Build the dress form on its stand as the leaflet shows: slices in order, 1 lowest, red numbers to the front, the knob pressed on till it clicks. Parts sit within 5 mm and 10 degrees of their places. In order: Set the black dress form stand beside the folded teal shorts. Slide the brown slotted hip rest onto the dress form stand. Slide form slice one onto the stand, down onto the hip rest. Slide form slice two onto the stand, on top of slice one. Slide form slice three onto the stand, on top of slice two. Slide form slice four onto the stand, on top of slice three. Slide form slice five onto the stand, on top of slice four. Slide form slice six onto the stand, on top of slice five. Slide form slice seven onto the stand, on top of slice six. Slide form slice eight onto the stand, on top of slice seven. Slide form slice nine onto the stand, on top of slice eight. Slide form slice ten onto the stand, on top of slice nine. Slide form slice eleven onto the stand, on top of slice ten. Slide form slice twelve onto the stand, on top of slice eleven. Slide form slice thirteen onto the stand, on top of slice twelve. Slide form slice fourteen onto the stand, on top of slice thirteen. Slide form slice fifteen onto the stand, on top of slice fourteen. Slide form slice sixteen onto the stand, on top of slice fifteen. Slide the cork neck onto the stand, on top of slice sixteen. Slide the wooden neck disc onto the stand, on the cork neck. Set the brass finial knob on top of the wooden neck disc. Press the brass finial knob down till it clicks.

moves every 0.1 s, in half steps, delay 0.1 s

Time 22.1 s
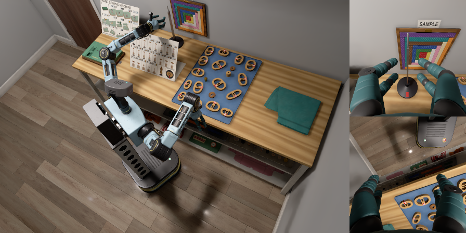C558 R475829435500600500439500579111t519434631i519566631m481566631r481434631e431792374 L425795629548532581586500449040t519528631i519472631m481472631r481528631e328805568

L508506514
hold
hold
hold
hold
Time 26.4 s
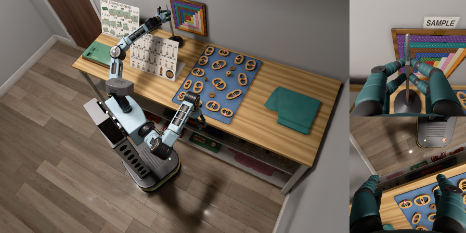C558 R475829436500600499439500579111t519434631i519566631m481566631r481434631e431792374 L436799649548532581586500449001t518508630i519491631m481491630r481508630e344806569

L490404476
L495416483
L496434484
L495454487
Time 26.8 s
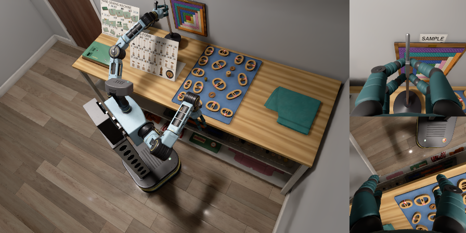C558 R475829436500600500439500579111t519434631i519566631m481566631r481434631e431792374 L434786645549532581586500448001t518508630i519491631m481491630r481508630e347802565

hold
hold
hold
hold
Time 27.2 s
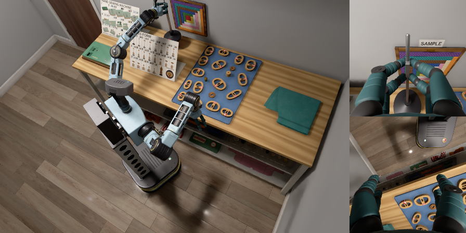C558 R475829436500600500439500579111t519434631i519566631m481566631r481434631e431792374 L434782645549531581586500448001t518508630i519491631m481491630r481508630e349800564

B501497500
B503490500
B507479500
B511468500
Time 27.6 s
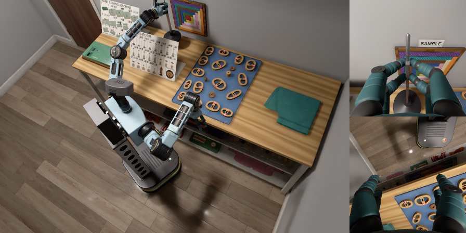C558 R475828435500600499439501579111t519434631i519566631m481566631r481434631e432792373 L435782645549531581586499448001t518508630i519491631m481491630r481508630e350800563

B515459500
L502486484 B518451500
B520445500
B521440500
